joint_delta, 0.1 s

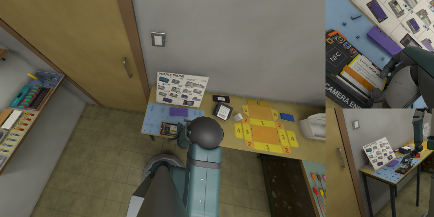R joints -94 63 121 -43 3, 14 451 22, -3 3 -100, -2 100 3, 14, tips 17 27 106, 17 68 107, 6 43 74. Torso joints 802. Base. Head 100 66. Camera -71 232 908, -7 40 -91, 98 18 0

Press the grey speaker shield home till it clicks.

R504500501499496499t500500500i500500500m500500500 B500500500 E499500
